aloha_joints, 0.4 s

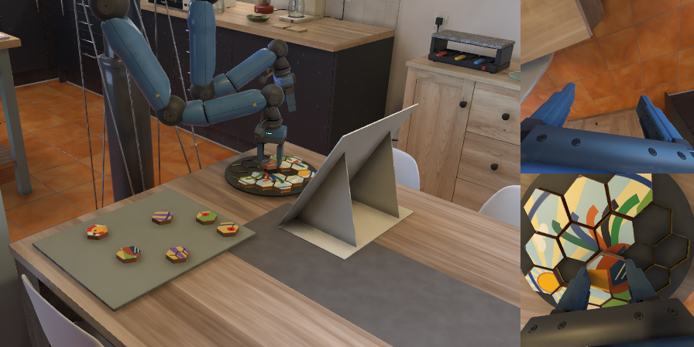R joints -40 21 84 0 -105 -70, 448 90 800, 0 0 -100, -94 -33 0, 53. L joints 52 -9 132 0 -110 0, 276 467 864, 14 17 -97, -79 62 0, 94. Torso joints 640. Base. Camera 1376 -1329 1568, -51 75 -43, 82 57 3
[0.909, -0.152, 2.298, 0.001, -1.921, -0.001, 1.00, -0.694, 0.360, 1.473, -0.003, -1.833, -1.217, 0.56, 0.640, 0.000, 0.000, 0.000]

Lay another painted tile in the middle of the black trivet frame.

[0.909, -0.152, 2.298, 0.002, -1.921, -0.001, 1.00, -0.706, 0.374, 1.440, 0.001, -1.808, -1.244, 0.46, 0.640, 0.000, 0.000, 0.000]
